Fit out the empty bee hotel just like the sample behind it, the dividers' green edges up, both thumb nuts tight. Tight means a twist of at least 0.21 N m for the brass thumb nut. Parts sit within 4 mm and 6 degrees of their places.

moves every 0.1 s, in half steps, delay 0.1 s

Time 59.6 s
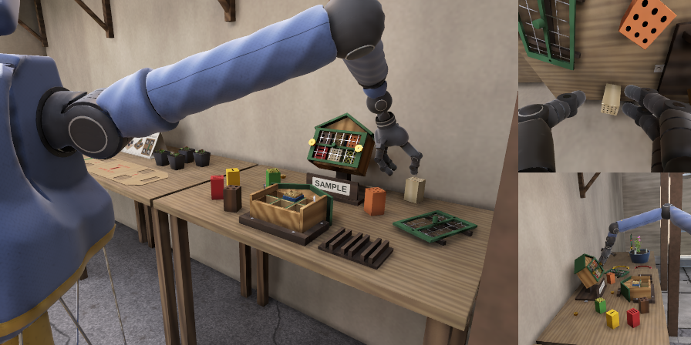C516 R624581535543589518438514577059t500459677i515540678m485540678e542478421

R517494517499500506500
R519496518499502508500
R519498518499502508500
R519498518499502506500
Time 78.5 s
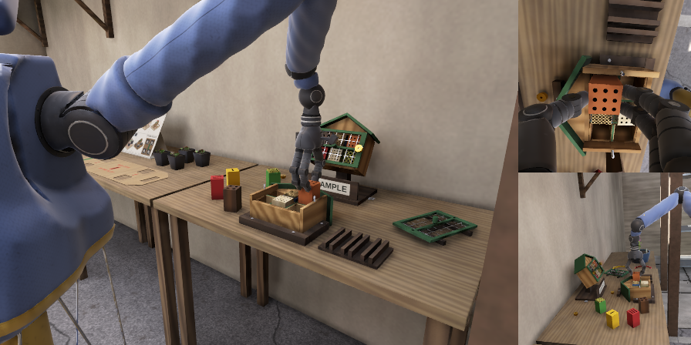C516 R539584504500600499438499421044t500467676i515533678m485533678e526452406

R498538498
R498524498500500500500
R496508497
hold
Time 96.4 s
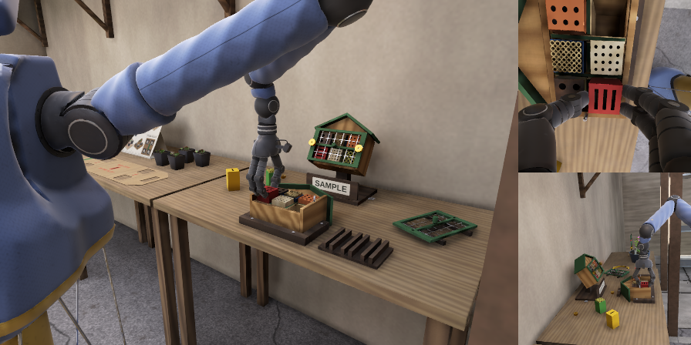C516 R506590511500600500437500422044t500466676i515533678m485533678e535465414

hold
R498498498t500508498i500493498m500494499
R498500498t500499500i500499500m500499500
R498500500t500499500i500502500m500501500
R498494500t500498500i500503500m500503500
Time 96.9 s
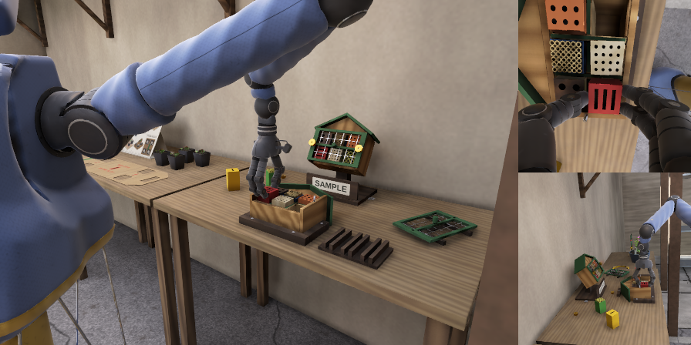C516 R507590511501600500437500422046t500465676i515534678m485534678e535465414

R498470502t500497500i500504500m500504500
R495446507502502498500t500499500i500500499m500500499
R488446534509508494500t500495500i500504500m500504500
R480464563516514489500
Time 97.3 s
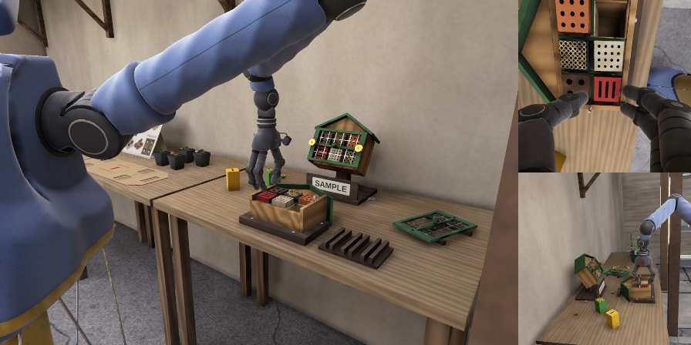C516 R506583513502600502436503423051t500463676i515536678m485536678e533462413

R477484581521518486500e515512550
R476496587523520486500e517514560
R477498581523520488500e526534558
R480498574522518492500
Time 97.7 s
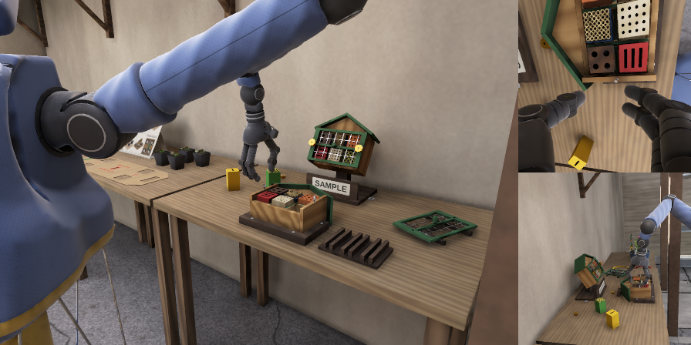C516 R502580531513598515428520434058t500459676i515540678m485540678e536463424

R485498570520516493500e504502554
R491498572515516495500e480452563
R495498572511516498500e463428568
R500496577508516501500e469448569
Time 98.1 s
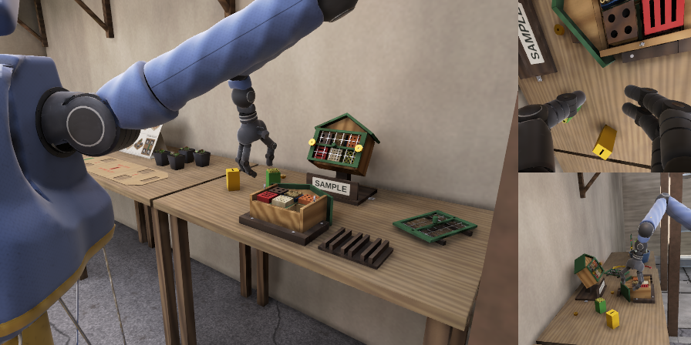C516 R500580547520595524421530447058t500459676i515540678m485540678e535459438

R509498585505518507500e483480570
R518500591500520512500
R527500595493522515500
R533498598487522518500
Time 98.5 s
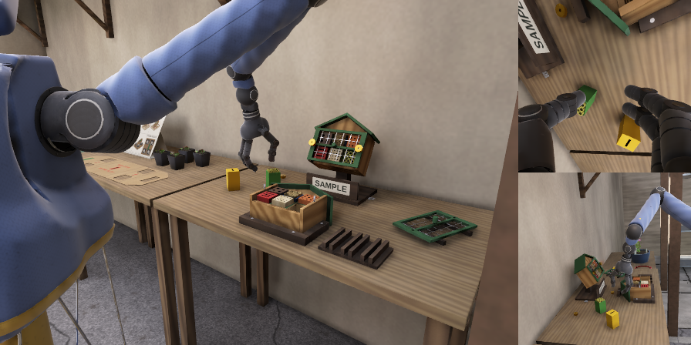C516 R502581566517596522412525459058t500459676i515540678m485540678e528450457

R535498596482522519500
R534500592482522519500
R532510581483520517500
R526520566485516514500
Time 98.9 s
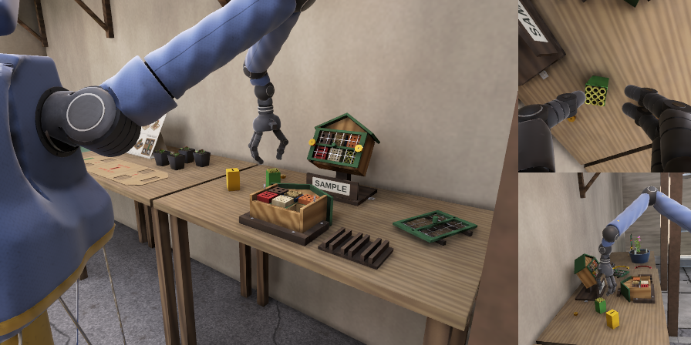C516 R511583589504600503404504474059t500459676i515540678m485540678e520449486

R515530537493508507500e502540557
R506534511500504502500e516542525
R500520498e513526506
hold
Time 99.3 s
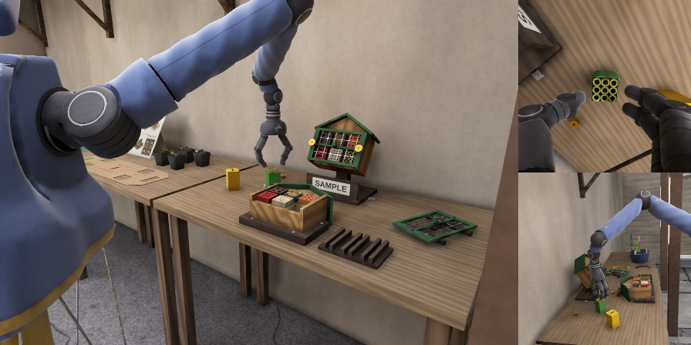C516 R514589594500600500402500478059t500459676i515540678m485540678e520455493

hold
R496498497
hold
R498498498
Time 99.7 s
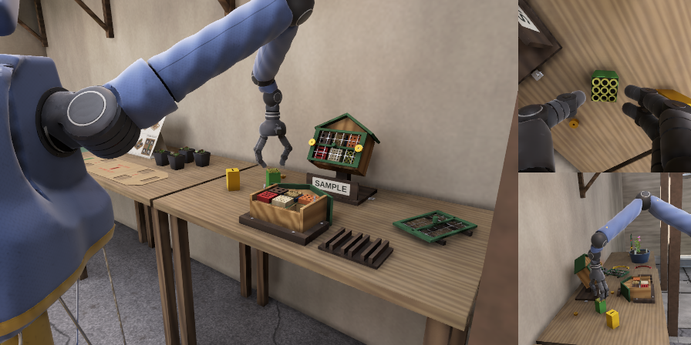C516 R513589594500600500402500478059t500459676i515540678m485540678e520455493

R499496496
R499496496
hold
R498498498
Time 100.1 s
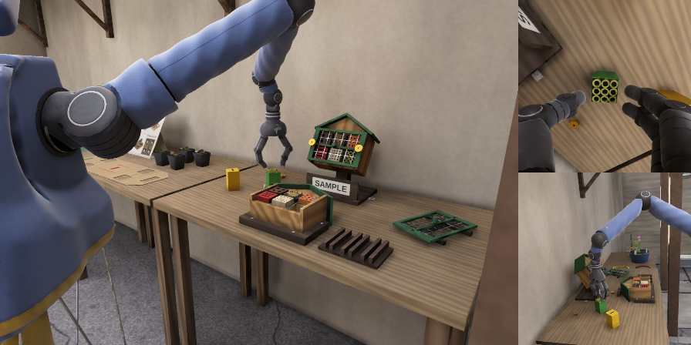C516 R513589593500600500402500478059t500459676i515540678m485540678e521455493

hold
hold
R499512496
R497526493500498500500
R499530496
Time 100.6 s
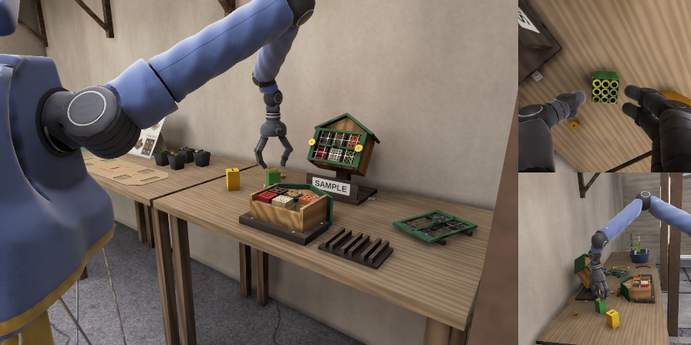C516 R514591593500600500402500478059t500459676i515540678m485540678e521456493

R498526498t500504500i500495500m500496500
R496516497m500495500
R496504497t500505500i500495500m500495500
R498498498500500500500t500504500i500494500m500495500
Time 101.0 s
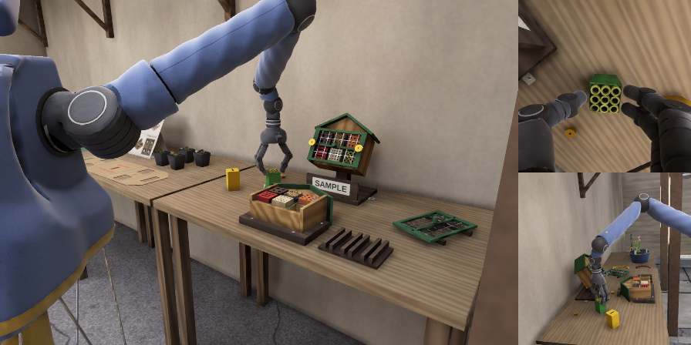C516 R514597593500600500403500477053t500461676i515537678m485537678e522458495

Rt500504500i500494500m500495500
Rt500501500i500499500m500495500
Rt500503499i500497499m500498499
Rt500510498i500493498m500494498
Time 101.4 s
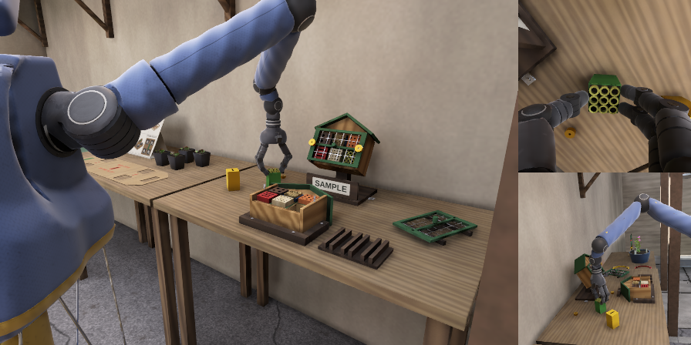C516 R514597593500600500403500477046t500464676i515533678m485533678e522458495

Rt500516496i500488497m500490497
Rt500516496i500488497m500489498
Rt500516496i500487497m500488498
R496496499m500488497
R494494499
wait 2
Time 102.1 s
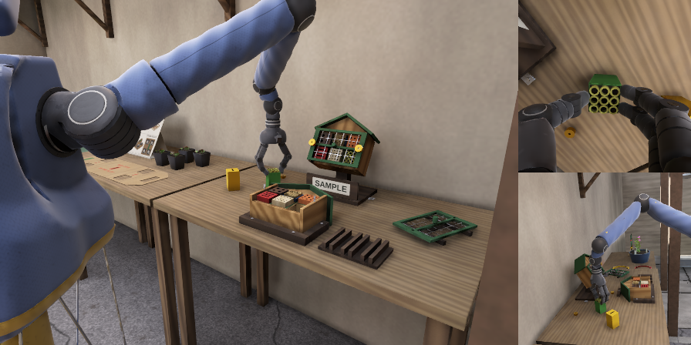C516 R513597593500600500403500477044t500466676i515532678m485532678e522458495

hold
R498466498
R498434498
R497410495
R498402489500498500500
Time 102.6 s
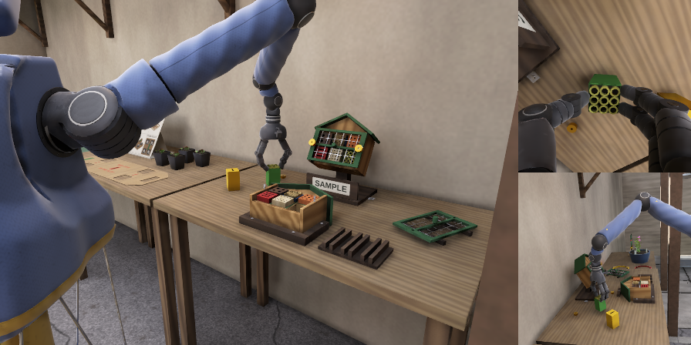C516 R513590593500600500403500477044t500466676i515532678m485532678e521455492

R504404468500494500500
R509418443498490500500
R512444415498484500500
R515468399498480500500e531502408
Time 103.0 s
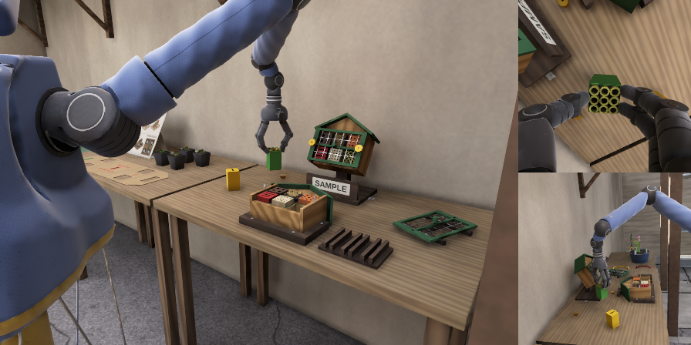C516 R514571586500600500404500473044t500466676i515532678m485532678e520446481

R516482391500480500500e537514401
R516488393498480500500e532516402
R515490399498482500500e525516409
R514492403498482500500e520518412
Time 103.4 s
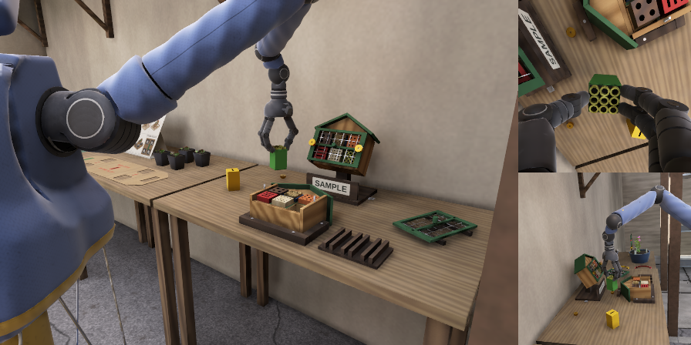C516 R518567564500600501409500459044t500466676i515532678m485532678e527447458

R514492405498482498500e514516415
R511492408498482498500e494490424
R513492411496484499500e468454429
R513492407498484500500e469462425
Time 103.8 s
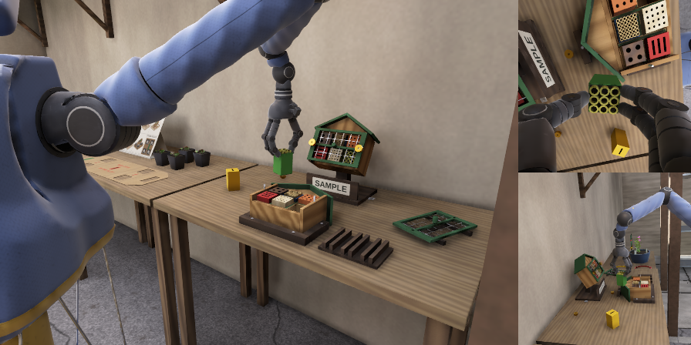C516 R521566544500600502415501447044t500466676i515532678m485532678e529449437

R513494407498482500500
R516496403498482500500
R517496399498482498500
R515494397498482498500
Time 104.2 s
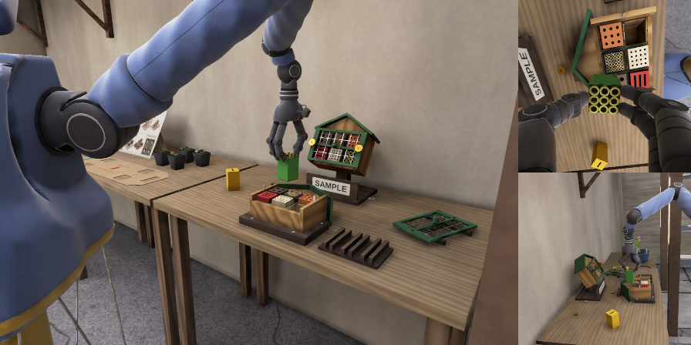C516 R525565521500600501424501435044t500466676i515532678m485532678e522444412

R514494393498480500500
R514502395498480500500
R514516405498482500500
R509530430498486500500
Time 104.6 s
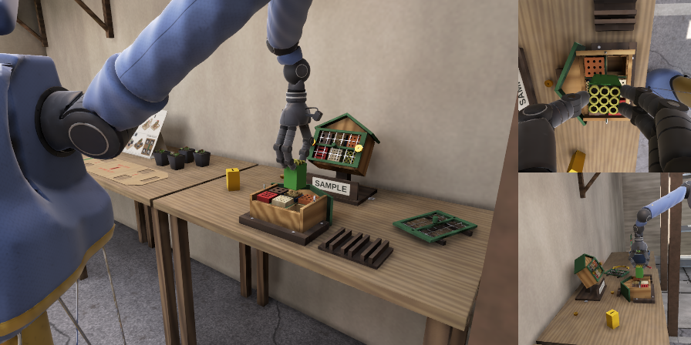C516 R528565501501600501433502426044t500466676i515532678m485532678e516443396

R505540464
R500536490
R498518500
R498502502500500498500
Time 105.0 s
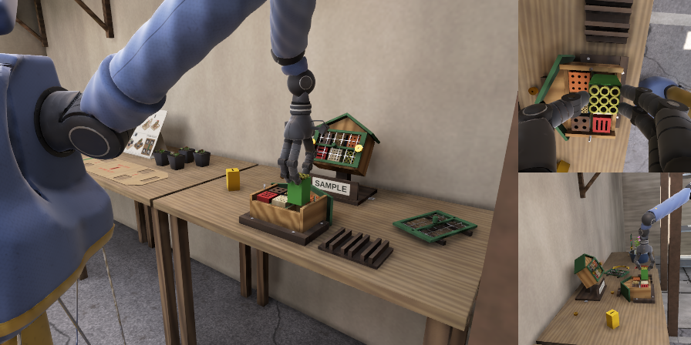C516 R530574492501600501438501422044t500466676i515532678m485532678e515446390

R496496499
hold
R498500500
R498510502
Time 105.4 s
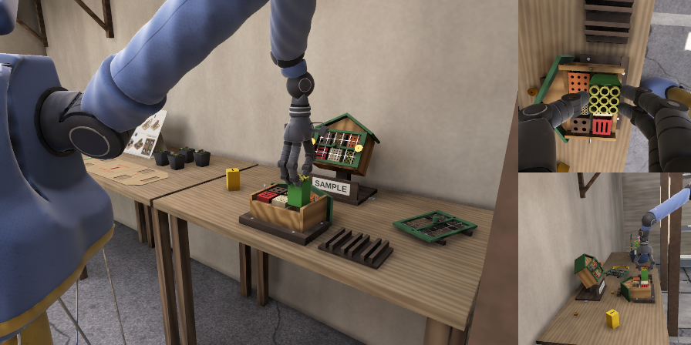C516 R530574492502600501438502422044t500466676i515532678m485532678e515446390

R498516502
R498518500
R496520497
R496526497
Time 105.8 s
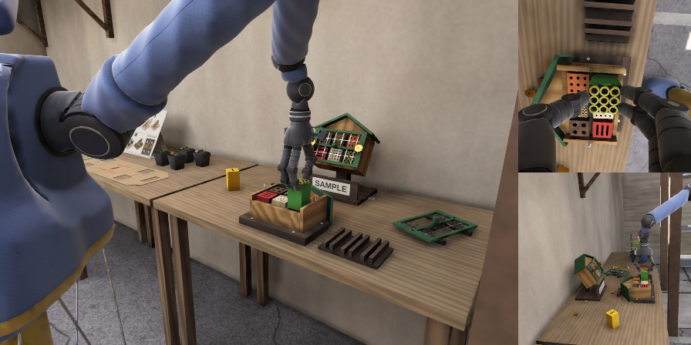C516 R530578492501600501438502422044t500466676i515532678m485532678e518448391

R498532500
R498538500
R498536500
R496526497
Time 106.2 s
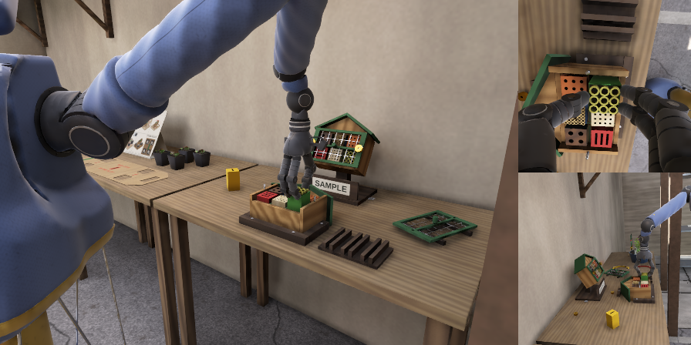C516 R530585492501600501438502422044t500466676i515532678m485532678e521451393

R496514497
hold
R496498499
hold
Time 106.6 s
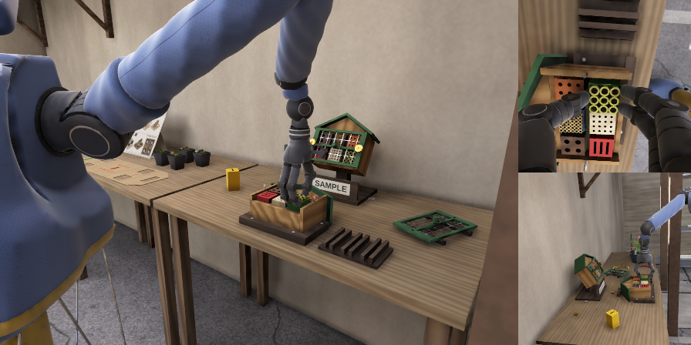C516 R530590492501600501438502422044t500466676i515532678m485532678e522453394

hold
R498498498t500509498i500493499m500494499
R498500498t500501500i500499500m500499500
R498500500t500499500i500501500m500501500
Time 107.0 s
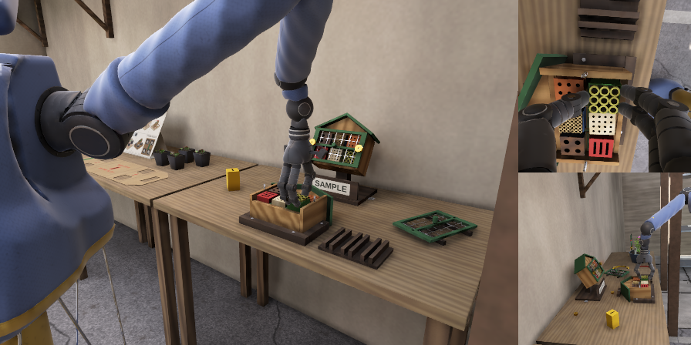C516 R530590492501600501438502422045t500465676i515533678m485533678e522453394

R498494500t500498500i500502500m500502500
R500470500500498498500t500497500i500504500m500504500
R504446499501496496500t500499500i500502500m500501500
R523446498504492489500t500491500i500509500m500509500
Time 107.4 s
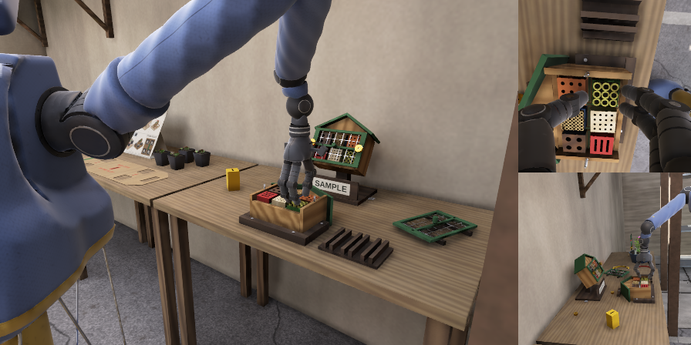C516 R530586492502600501438502421050t500463677i515536678m485536678e521452393

R543462498506486479500t500483500i500516500m500516500
R555480498505482472500t500477500i500523500m500524500
R561492499505480471500t500474500i500526500m500526500
R561498499504480468500t500477500i500527499m500527499
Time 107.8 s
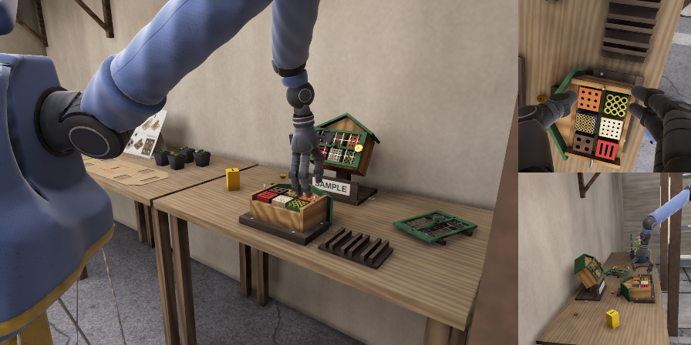C516 R543580492520598507451516414097t500439677i515559679m485559679e516447389

R559500499504480468500t500477500i500522500m500525500
R557498498502480468500i500517499m500517499
R562498497502482466500
R565500500500482467500t500496500
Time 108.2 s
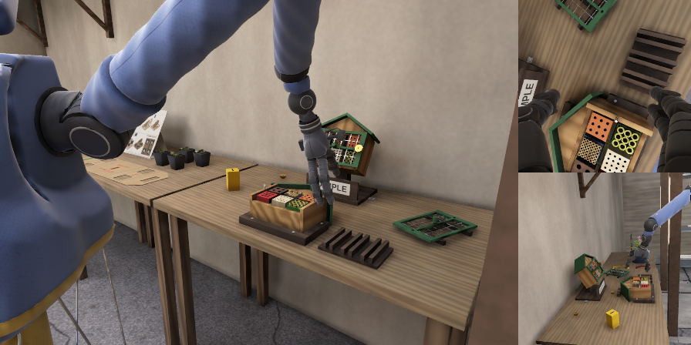C516 R557580492541590513469527409144t500416677i515583678m485583678e515447387

R571500499498480469500
R584502499493476470500
R594502499490474476500
R600502500487474483500
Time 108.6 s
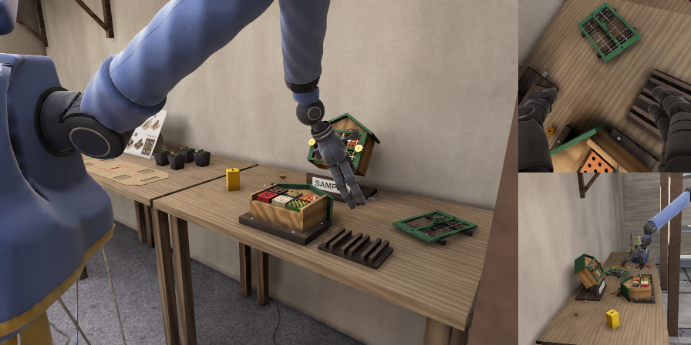C516 R572580492554582517488527404147t500414677i515584678m485584678e516449387

R602502501483474493500
R600502500479474502500
R597500502480476510500
R587502502481478517500
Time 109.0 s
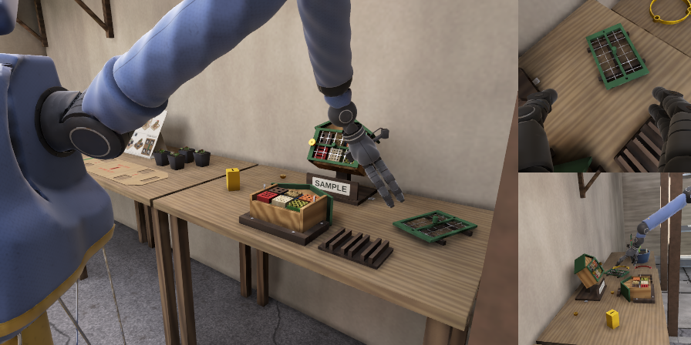C516 R595581493553584516508514401147t500414677i515584678m485584678e519452389

R579502503482478521500
R571500501483480523500
R567500500483482523500
R565498502485482526500
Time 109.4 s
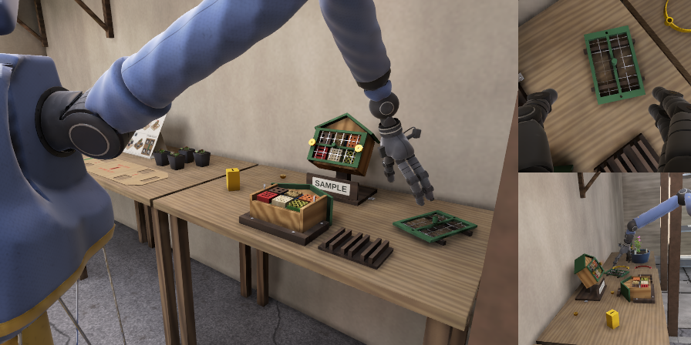C516 R612583493535593511522503403147t500414677i515584678m485584678e525455398

R565500502485482526500
R555502500488484520500e544548571
R545502500491486517500e539550562
R539502499493488517500
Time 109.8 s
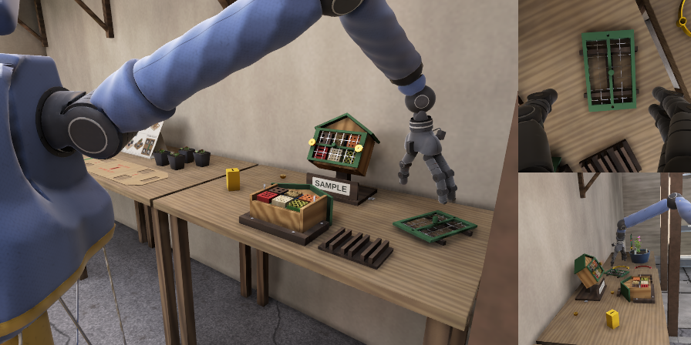C516 R624584493517598505535499406147t500414677i515584678m485584678e533460414

R535510498493490515500
R529522499494492511500
R524528500496492509500
R522532500496492509500
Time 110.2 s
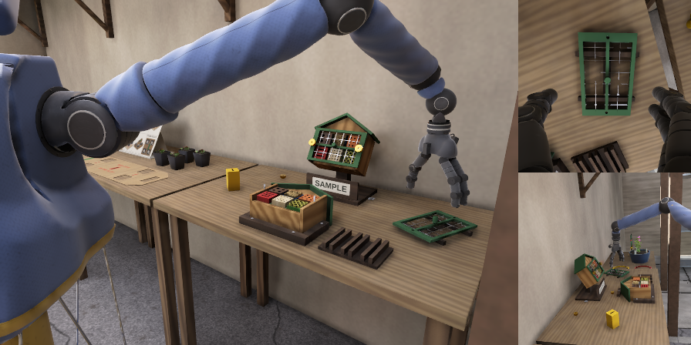C516 R632588494505600502542499409147t500414677i515584678m485584678e538467428

R516550499497494507500
R511560498
R503556496
R498538498
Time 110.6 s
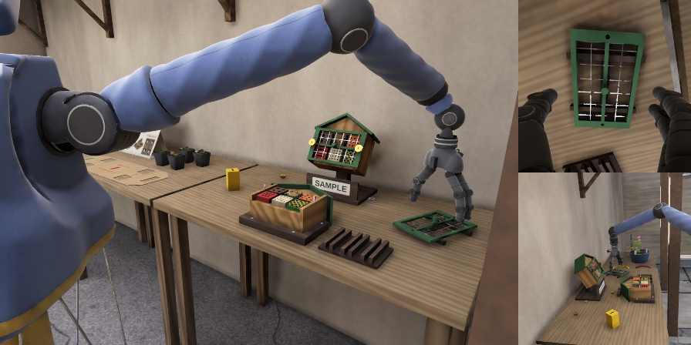C516 R636600494500600500545500411147t500414677i515584678m485584678e542475437

R494518499
R496502499500500500500
hold
hold
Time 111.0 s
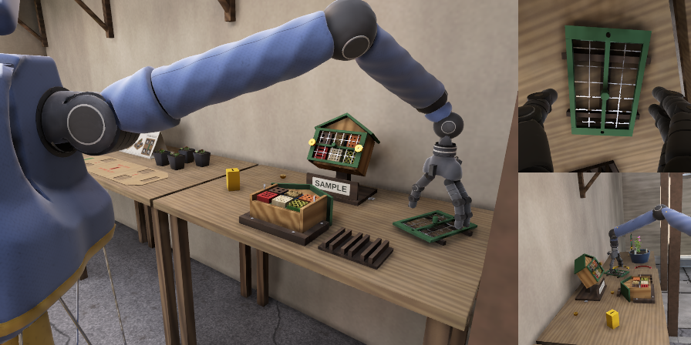C516 R635604494500600500545500411147t500414677i515584678m485584678e544478437

R496516497
R497534495
R498538498
R498530500502498500500t500504499i500496500m500495500e511540504
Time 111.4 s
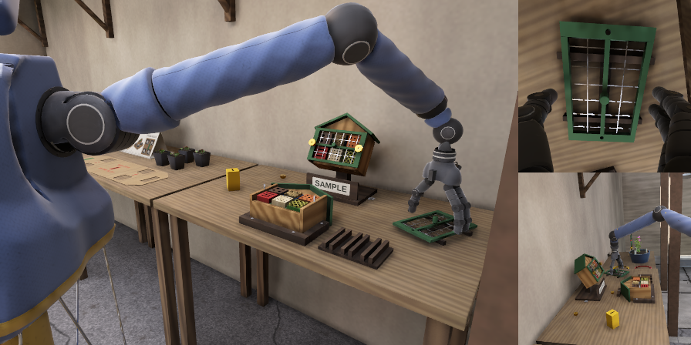C516 R636609493500600500545500411147t500414677i515584678m485584678e544481437

R496516499t500505499i500495500m500494500e510534502
R496504497i500495500m500494500
Rt500503500i500495500m500495500
Rt500503500i500495500m500495500
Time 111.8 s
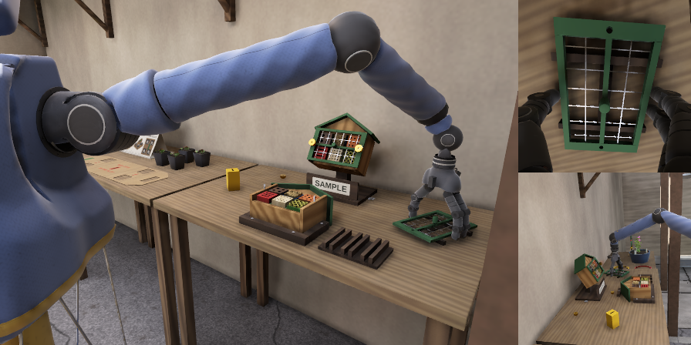C516 R636613494500600500546500411136t500419676i515578678m485578678e546484437

Rt500503500i500495500m500495500
Rt500500501i500499500m500499500
Rt500506502i500497501m500496501
Rt500513503i500493502m500491502
R496492497t500516503i500489502m500488502
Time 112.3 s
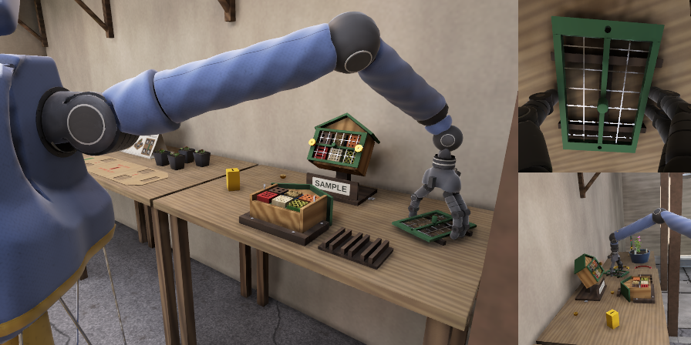C516 R636613494500600500546501411133t500419677i515575678m485575678e546485437

R496468497
R494440499t500516502i500487501m500486502
R490416500500502498500
R482406501500504500500
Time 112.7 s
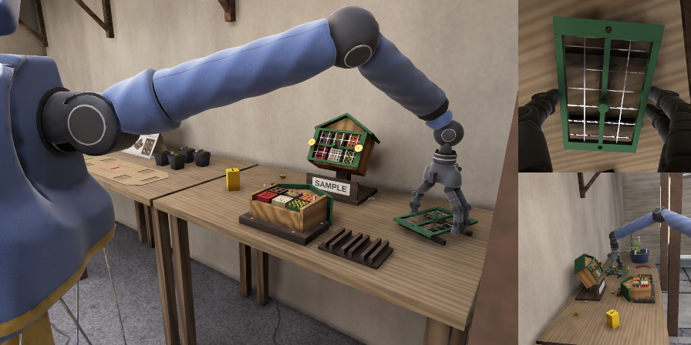C516 R635605494500600500546500411131t500421677i515575678m485574678e543478436

R461412501500510500500i500488502
R438426505500518500500
R415450507500524500500e478456467
R401472508500528502500e480464464
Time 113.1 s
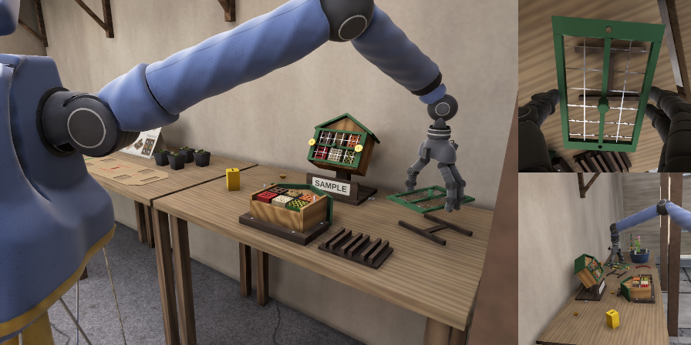C516 R628590495501600501539500408131t500421677i515575678m485574678e539468430

R392484510500530502500
R392488510500530502500
R392488512502530502500
R392488510502530502500
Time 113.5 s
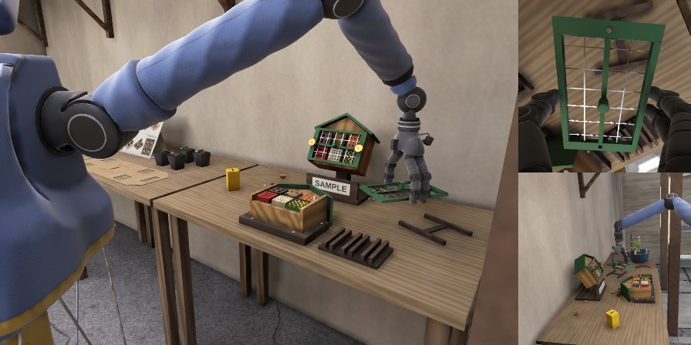C516 R606586497501600500518500402131t500421677i515575678m485574678e534460419

R392490510500530502500
R392492512500530502500
R392494512500530502500
R394494511501530504500
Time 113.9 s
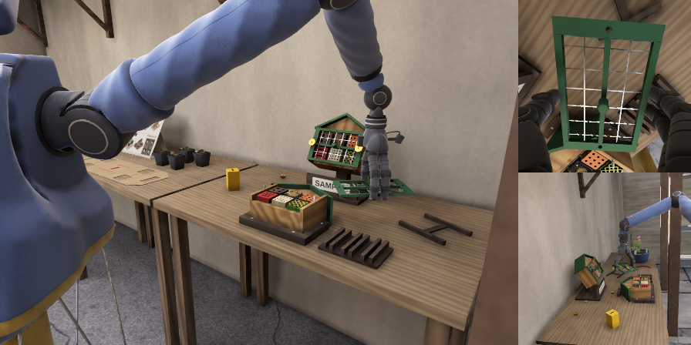C516 R583584500502600500495501400131t500421677i515575678m485574678e530458408

R392494510501530504500
R392494512500530502500
R390496512500532502500e506520487
R392498512500532502500
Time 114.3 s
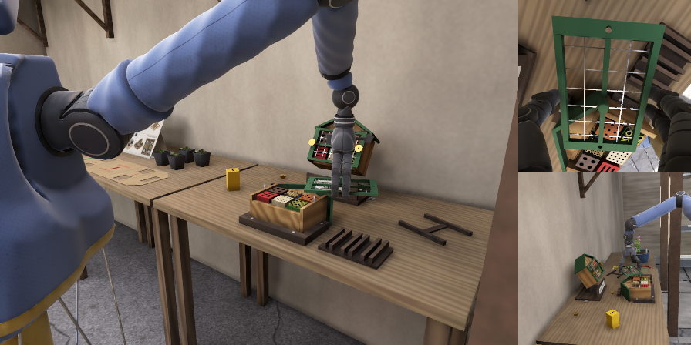C516 R558583503502600500470501405131t500421677i515575678m485574678e529460402

R392498512500530502500
R392498512502530502500
R394498513502528502500
R405500509500526502500e505500515
